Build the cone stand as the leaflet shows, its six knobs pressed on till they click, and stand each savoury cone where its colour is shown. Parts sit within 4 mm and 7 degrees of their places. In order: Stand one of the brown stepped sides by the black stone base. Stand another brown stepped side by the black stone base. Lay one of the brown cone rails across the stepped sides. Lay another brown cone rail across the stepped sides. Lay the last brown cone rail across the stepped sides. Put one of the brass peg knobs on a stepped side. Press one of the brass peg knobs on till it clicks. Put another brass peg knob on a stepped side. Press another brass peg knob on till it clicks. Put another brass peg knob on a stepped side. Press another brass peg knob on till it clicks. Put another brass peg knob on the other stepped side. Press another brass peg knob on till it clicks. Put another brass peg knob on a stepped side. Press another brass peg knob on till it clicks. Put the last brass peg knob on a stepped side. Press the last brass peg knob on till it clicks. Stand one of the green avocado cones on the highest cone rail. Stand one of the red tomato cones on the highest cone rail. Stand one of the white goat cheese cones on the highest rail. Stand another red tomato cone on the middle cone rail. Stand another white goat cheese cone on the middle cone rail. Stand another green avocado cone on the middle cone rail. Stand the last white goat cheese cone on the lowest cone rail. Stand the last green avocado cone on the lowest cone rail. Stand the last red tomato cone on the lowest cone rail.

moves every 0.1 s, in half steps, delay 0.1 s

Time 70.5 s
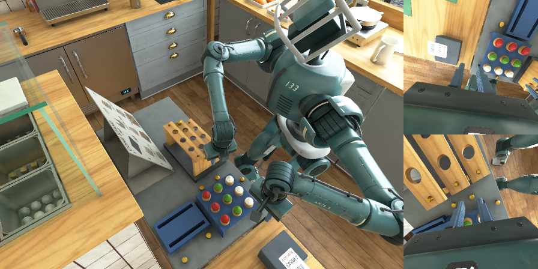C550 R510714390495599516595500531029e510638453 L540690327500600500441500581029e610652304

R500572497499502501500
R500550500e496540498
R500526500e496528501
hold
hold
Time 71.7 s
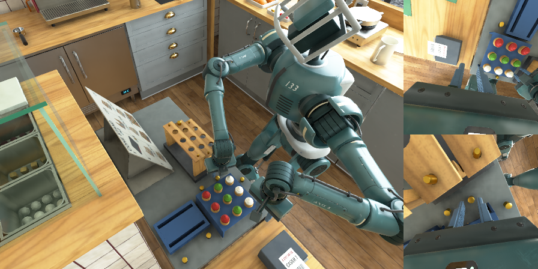C550 R510732389495599516596500528029e510650449 L540690327500600500441499581029e610652304

R501534499e500540500
R500520500e498526504
hold
hold
hold
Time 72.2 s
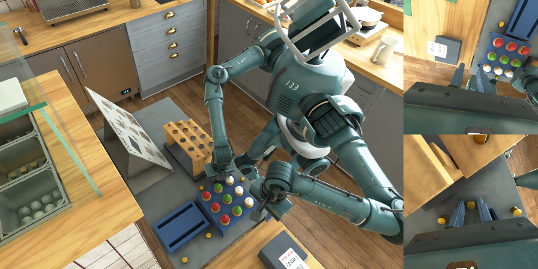C550 R510740389495599516596500528029e510658449 L540690327500600500441500581029e610652304

R500500500500500500471
hold
hold
hold
hold
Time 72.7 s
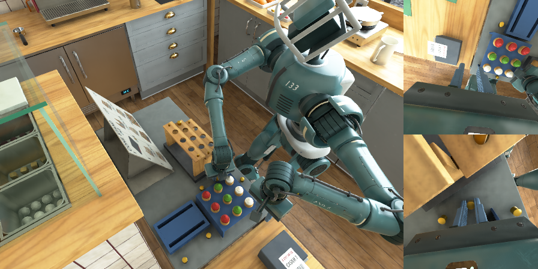C550 R510740389495599516596500528017e510658449 L540690327500600500441499581029e610652304

hold
R500496500
R500476500
R500450500
R500424500
R500406500
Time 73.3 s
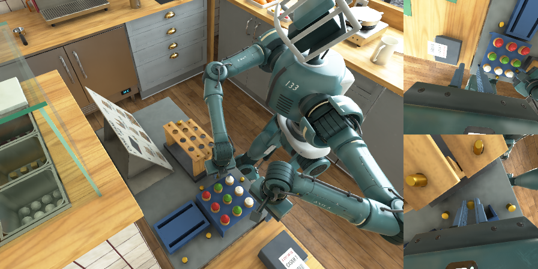C550 R510732389495599516596500528017e510655450 L540690327500600500441499581029e610652304

R499398501
R497398503
R486406514
R471418528
R452438543
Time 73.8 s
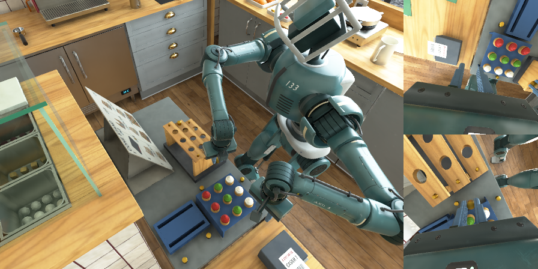C550 R508706391495599516596500528017e509640455 L540690327500600500441499581029e610652304

R438458556
R429472565
R426478567
R425478569
R423476570501500501500
